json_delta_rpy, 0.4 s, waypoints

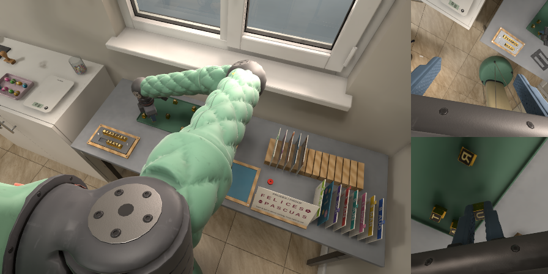R 736 8 807, 0 0 -100, -90 -45 0, 15. L 678 425 1415, 0 0 -100, 0 -100 0, 110. Base. Camera 46 -337 1783, 51 7 -85, 7 -100 -4

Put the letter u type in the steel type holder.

{"right": {"position": {"x": -10.9, "y": 17.7, "z": 55.3}, "rotation": {"roll": 0.1, "pitch": -0.1, "yaw": 17.4}, "grip": 0.00}, "left": {"position": {"x": -0.2, "y": -0.5, "z": 0.0}, "rotation": {"roll": 0.0, "pitch": -0.1, "yaw": 0.0}}, "base": {"forward": 0.3, "left": 0.2, "turn_left": 0.0}}
